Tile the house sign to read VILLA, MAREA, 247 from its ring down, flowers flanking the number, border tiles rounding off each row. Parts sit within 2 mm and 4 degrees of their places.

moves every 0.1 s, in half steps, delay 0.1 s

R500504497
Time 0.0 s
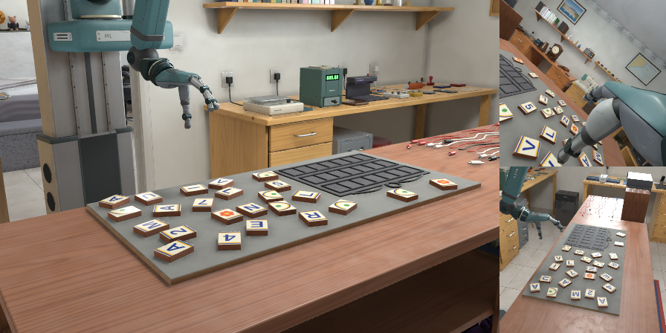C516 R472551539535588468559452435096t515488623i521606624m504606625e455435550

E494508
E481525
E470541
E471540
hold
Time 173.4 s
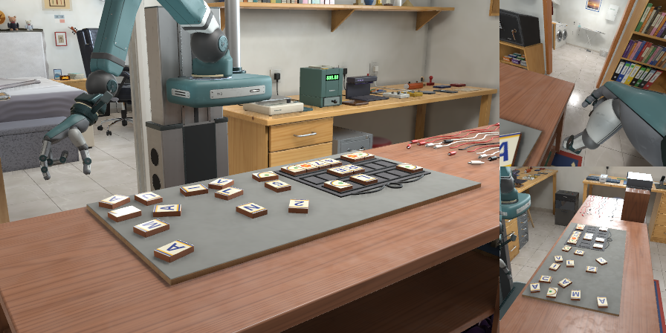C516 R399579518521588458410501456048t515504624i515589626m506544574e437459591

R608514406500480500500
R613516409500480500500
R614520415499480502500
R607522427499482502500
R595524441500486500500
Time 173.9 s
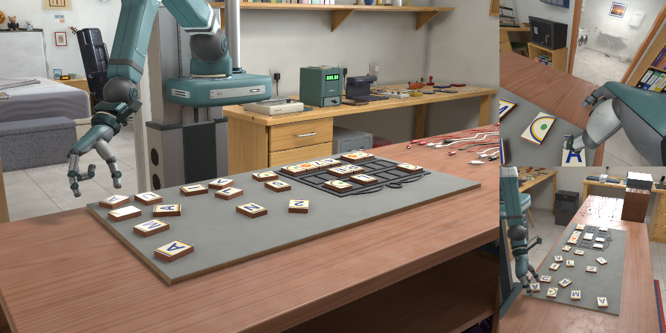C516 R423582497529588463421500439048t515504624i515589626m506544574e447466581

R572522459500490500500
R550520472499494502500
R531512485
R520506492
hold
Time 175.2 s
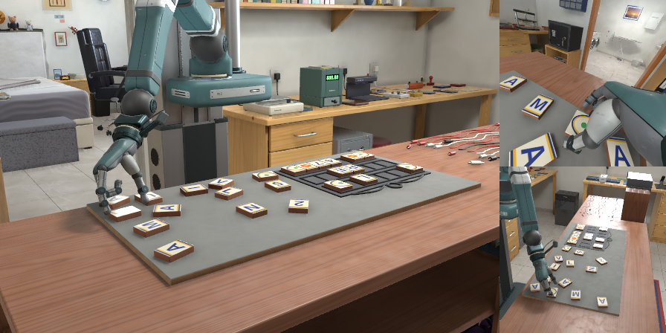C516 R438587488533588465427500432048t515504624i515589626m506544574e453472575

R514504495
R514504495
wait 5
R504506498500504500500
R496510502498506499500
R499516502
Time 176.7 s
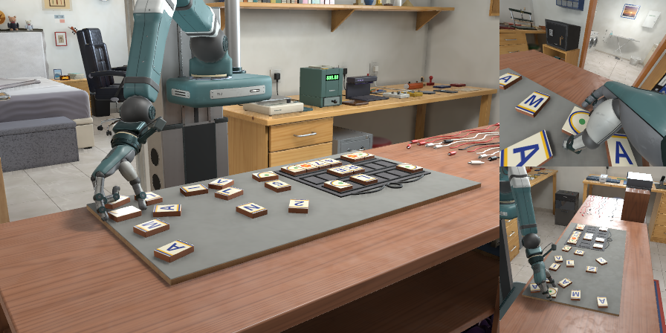C516 R436591488533587463425500433047t515505624i515588626m506544574e452475574

Rt499512500
Rt500501500i500498500
Rt500508499i501491499m501499498
R512506494t500515498i501483498m501500497
Rt500518498i501481497
Rt500521497i501479496m500500497
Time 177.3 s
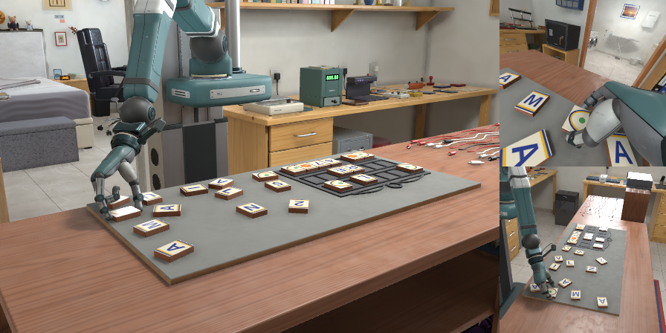C516 R436591488533587463425500433033t516513624i516579626m507544572e452475574

Rm500500497
Rt501522496m500500497
Rm500500497
R514504495
R512498494m500500497
R512492494
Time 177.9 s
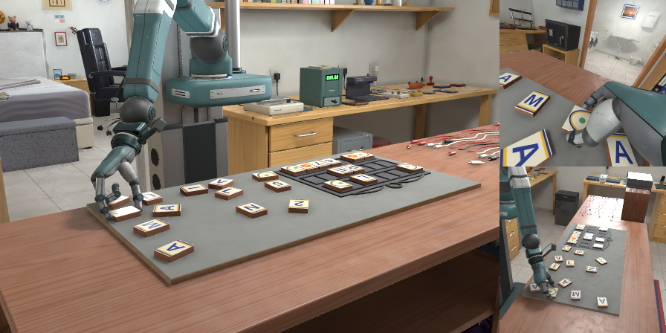C516 R436591488533587463425500433033t516514624i515579625m507544567e452475574

R512482494
R516476495i503479496m500501498
R540476492500496503500
R569480491500488503500
R603486488502482504500
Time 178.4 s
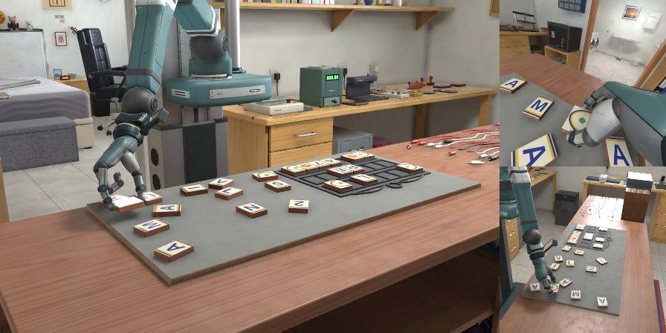C516 R439585488534587464427500431033t516514624i516579625m507545564e454471575

R626490490503478502500
R644492496503476502500
R652492502502474504500
R655494509502472504500
R655496514502472504500
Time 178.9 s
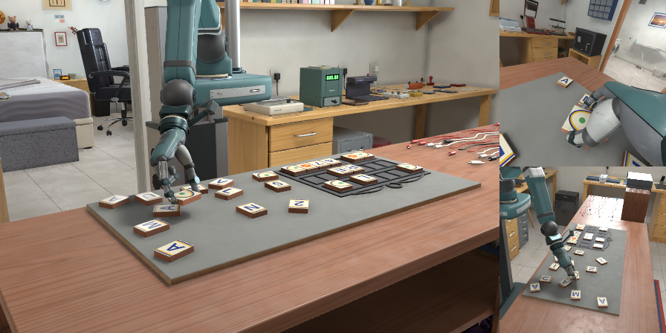C516 R471582488538589474444499417033t516514624i516579625m507545563e467467576

R652496522500472503500
R652496529500472503500
R649498537502472504500
R647500543502472504500
R644500550502472504500
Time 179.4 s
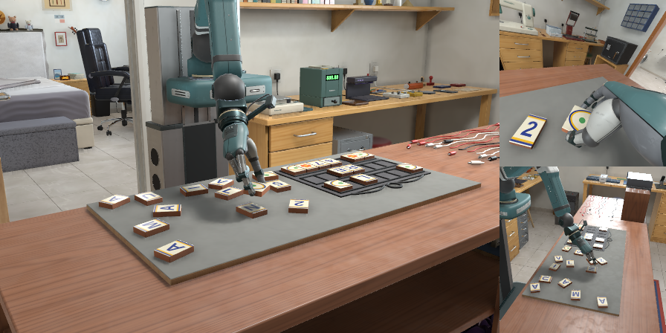C516 R507580496541590485468499405033t516514624i516579625m507545563e483464578

R639500557500472503500
R636500562500472503500
R633500569500470503500
R630502577502470504500
R624502581502470504500
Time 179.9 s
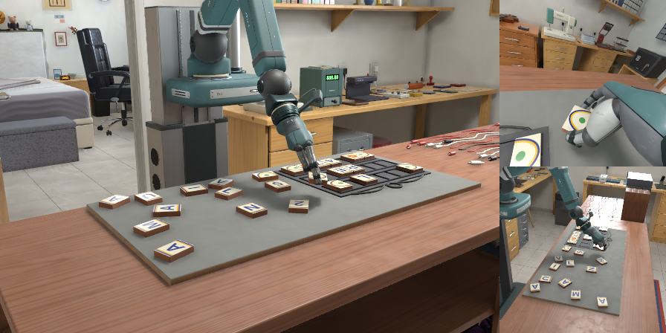C516 R541580513540592497494499400033t516514624i516579625m507545563e498462585

R618504586500470503500
R613504592500470503500
R609504599500470503500
R602504604500470503500
R594506608500468503500
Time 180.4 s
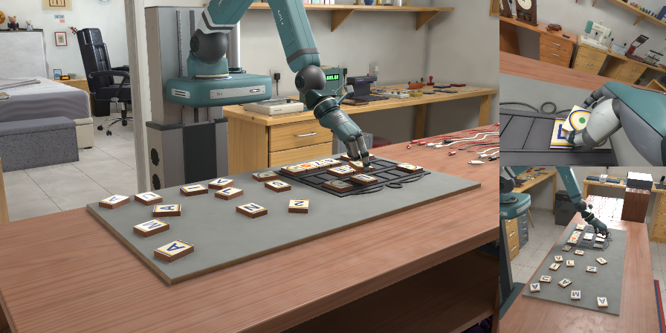C516 R569580537536593508522499402033t516514624i516579625m507545563e512460594

R589508612500468503500
R584510616500468503500
R575512614500470503500
R562512605500472503500
R549514590500476503500
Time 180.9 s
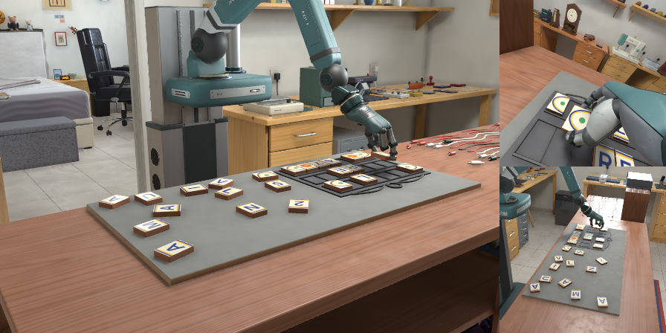C516 R590582568530594516548500412033t516514624i516579625m507545563e523459606

R533516564500482500500
R521516540500490500500
R510510517
R502506501502498501500
hold
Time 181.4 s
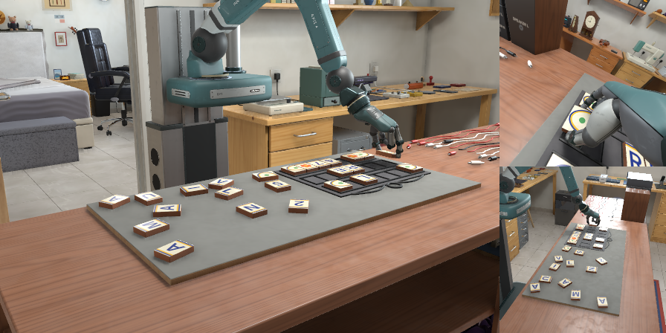C516 R596584581527595519558500418033t516514624i516579625m507545563e529460612

hold
R499502494501500498500
hold
Rt500517498i501483498m500500499
R499504492t500514498i501485498
Rt500512499i501487499
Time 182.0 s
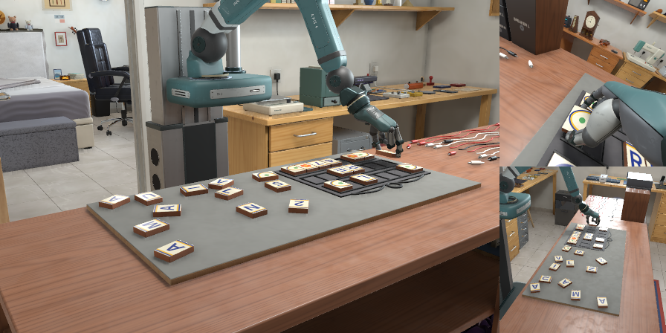C516 R596584581527594519558500418033t516514624i516579625m507545563e529460612

Rt501511499i501488499
Rt500510499i500489499
Rt500509499i500490499
Ri500491499
Rt500508499i501491499
hold
R494502491i501492499m500500501
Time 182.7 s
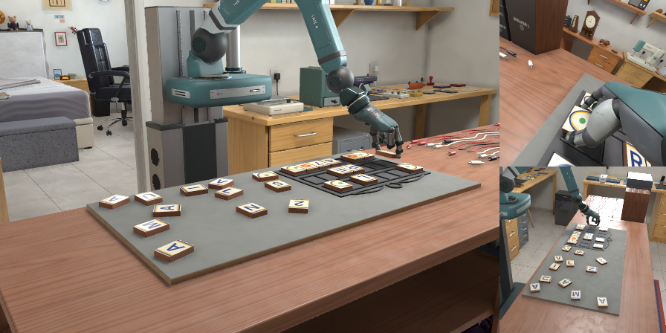C516 R597585581527594519558500418034t515513624i515579626m507545563e529460612

R490502490500500500500
R489504492
R491504491
hold
hold
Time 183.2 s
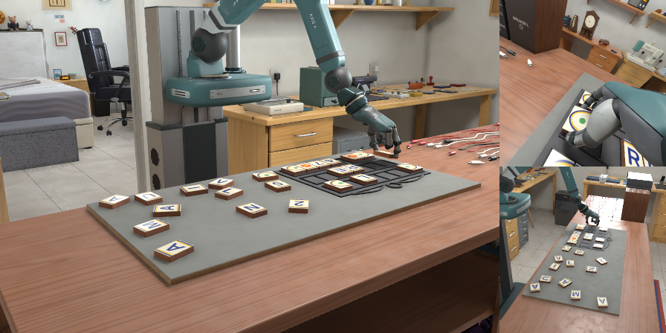C516 R595585581527595519557500418035t515513624i515579625m507545563e528460612

hold
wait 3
R496514492
R496526492501502498500
R497526490
R499518492
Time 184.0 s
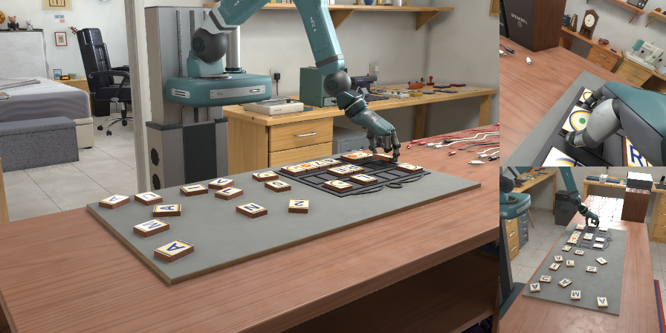C516 R595588581527594519557500418035t515513624i515579625m507545563e529461611

R499512492
R499510492
hold
R498506493
hold
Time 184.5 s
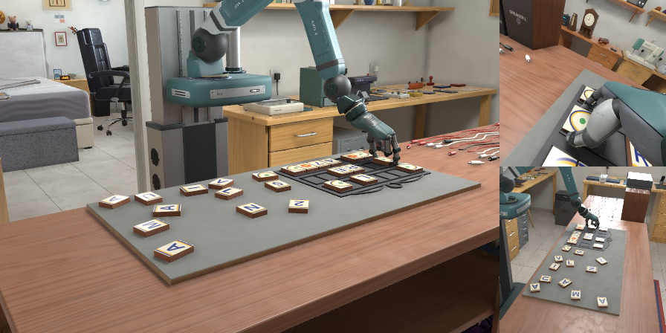C516 R595589581528594519556500417034t515513624i515579625m507545563e530463610

hold
hold
Rt500504500i500496500
Rt499500500i500499500
Rt500498500i500502500
Rt500496500i500504500
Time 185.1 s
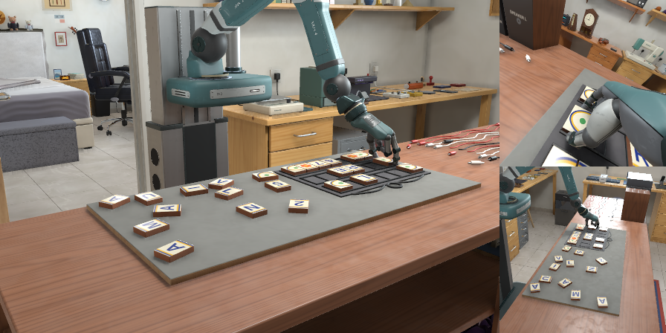C516 R595590581528594519556500417035t515513624i515580626m507545563e530463610

Rt500491500i500510500m500499503
Rm500499506
Rt500495500i500505500
Rt501499500m500500506
R500502493m500500505
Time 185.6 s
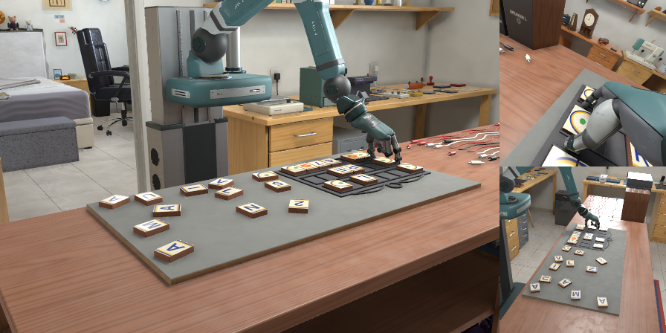C516 R595590581527594519556500417048t514504624i515590626m507544568e530463610

hold
R498496493m500500503
R497484490
R489478485498496506500
R472478470497490518500
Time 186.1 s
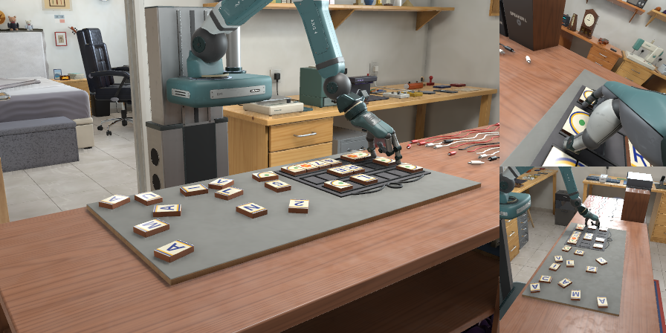C516 R595588581528594518556500417048t515504624i515590626m507544574e530462611

R451482452495482531500
R430486437494472542500
R413490429495464551500
R400492427501458553500
R392492431507454552500
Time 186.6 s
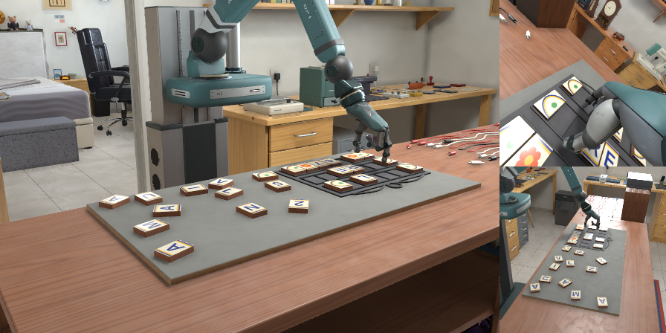C516 R579583570495599516569515430048t515504624i515589626m507544574e522456608

R387494435514452549500
R384494438520448544500
R382496444526446539500
R382496449534444535500
R379498452540444529500
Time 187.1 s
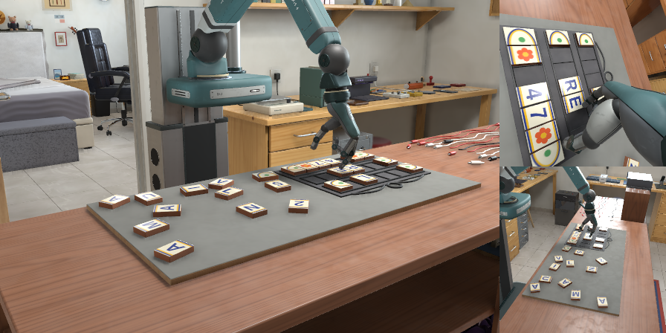C516 R548580554448585514579553469048t515504624i515589626m507544574e513458597

R380502455546442521500
R381506460551440512500
R384512465556442504500
R389516469561444495500
R395520471562448486500
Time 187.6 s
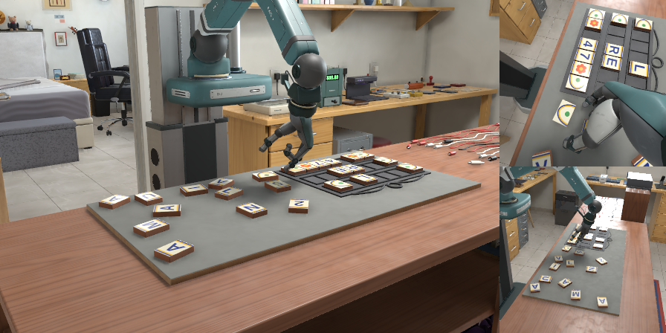C516 R514579543429570512569563536048t515504624i515589626m507544574e504469581

R401522473562454476500
R413526476558462471500
R430526481550470469500
R451528486539478474500
R471528492527486480500
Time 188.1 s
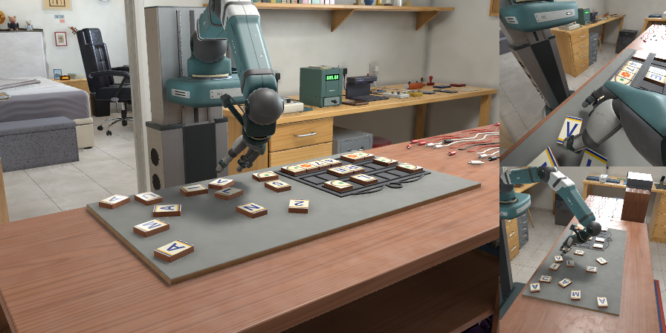C516 R490583538438575522555521581048t515504624i515589626m507544574e491490567

R489522495515492489500
R501512496
hold
hold
R507504498500500500500
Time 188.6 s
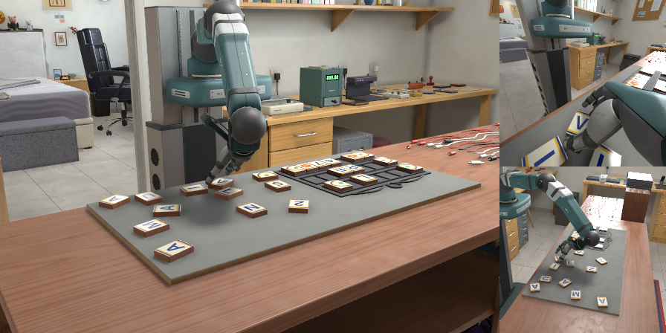C516 R483587537446578530548500588048t515504624i515589626m507544574e488499564

R505504496
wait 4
R505504496
R507504498
R508504499
R508504499
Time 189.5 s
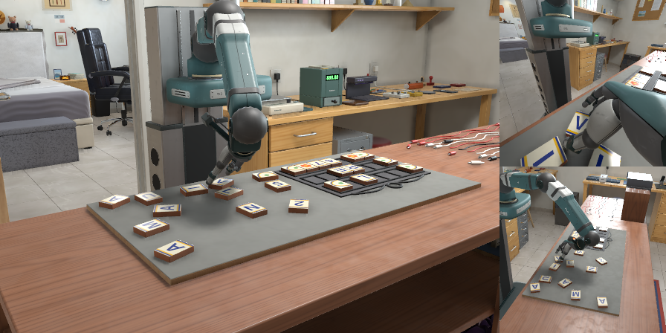C516 R483587537445578530548500588048t515504624i515589626m507544574e488499564

R507504498500500500500
hold
hold
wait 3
R507514498
R508522499502500501500
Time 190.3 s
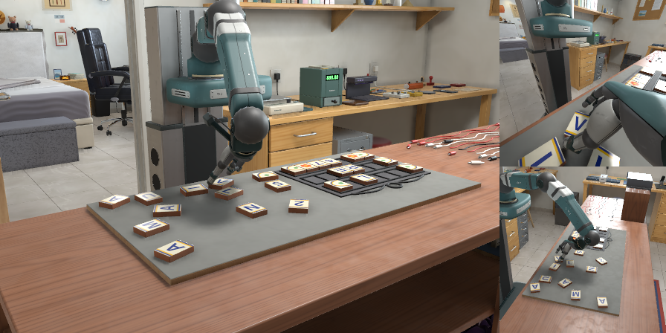C516 R484587537445578530548500588048t515504624i515589626m507544574e489499564

R508524496
R506518495t500506500i501495500
Rt500512500i501489500
Rt500512500
Rt500511500i500489500
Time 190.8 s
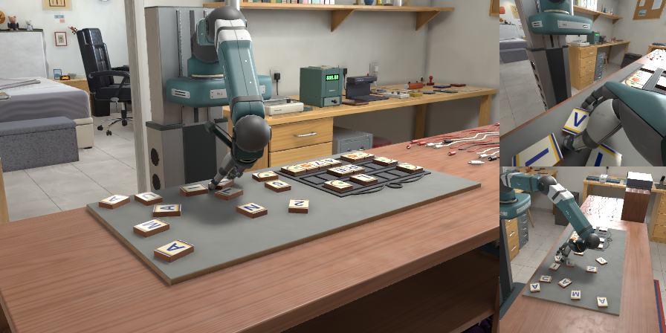C516 R484591537445578530548500588042t516508624i515585626m507544574e489502564

Rt500502500i500497500
Rt500509499i501490499m500500497
Rt500516498i501483497
Rt501519497i502481497m500500497
Rt501521496i502480496m500500497
Rt501522496i502480496m500500497
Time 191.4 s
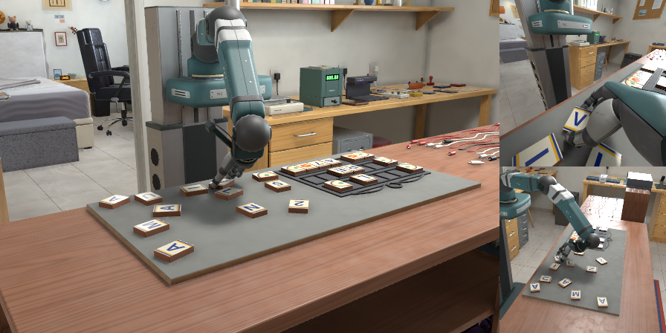C516 R484591537445578530548500588033t516513624i515579625m507544571e489502564

Rm500500497
Rm500500497
hold
R504498495m500500497
R504492495
R504482498t501521497m500500497
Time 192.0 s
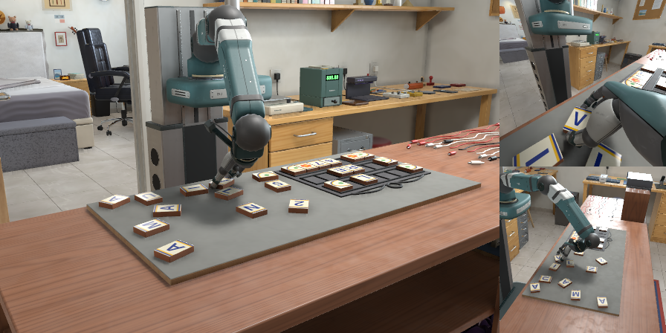C516 R484590537445578530548500588033t516514624i515579625m507544566e489502564

R507476498499502502500
R522476496487506511500
R541478495476512520500m500501498
R563480499463520527500
R578482498452530532500
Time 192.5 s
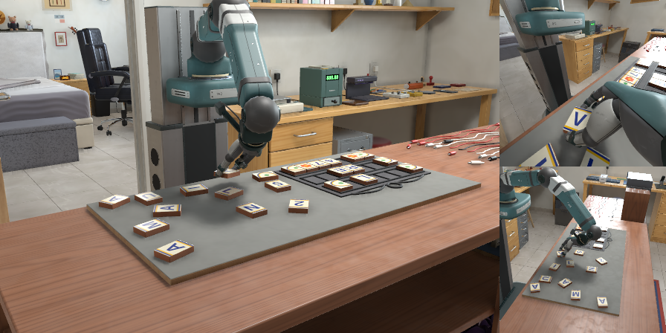C516 R489584537439575524552516584033t516514624i515579625m507544563e492493566

R593484498443538530500
R600486499441544524500
R605488502440550518500
R609490503441556509500
R615496505443558500500
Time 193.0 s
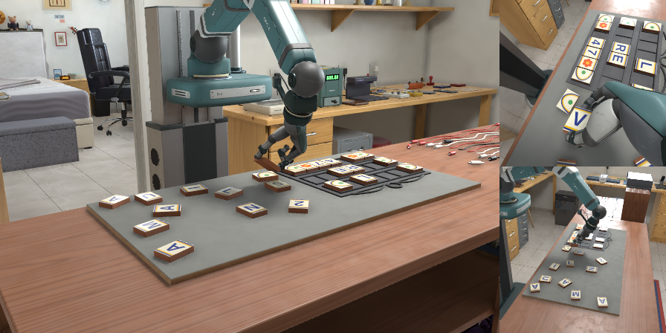C516 R516579538429569513568563538033t516514624i515579625m507545562e504476577

R621500507447558491500
R622502509453556483500
R621502514459556475500
R620504518465556470500
R621504521471554464500
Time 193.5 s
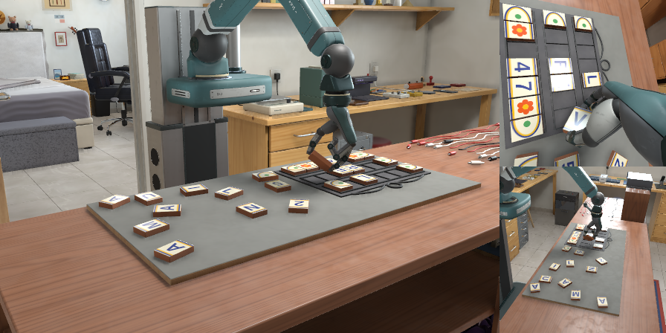C516 R548579542446583514578555471033t516514624i515579625m507545562e513465590

R622504527477550461500
R621504531480548456500
R617508536487544453500
R612510540492542450500
R599514537497536453500
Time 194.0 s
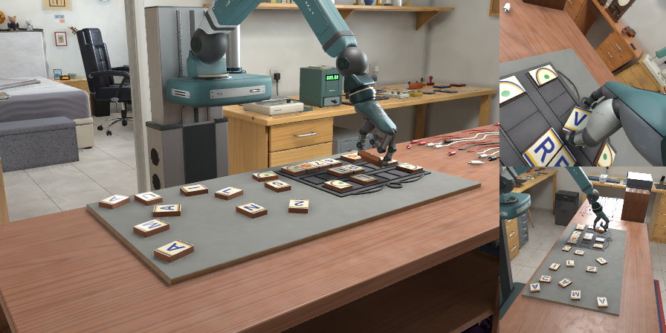C516 R581580551488598514570518431033t516514624i515579625m507545562e520462600

R581516534501528458500
R556520526502520470500
R535520516502512480500
R516514505
hold
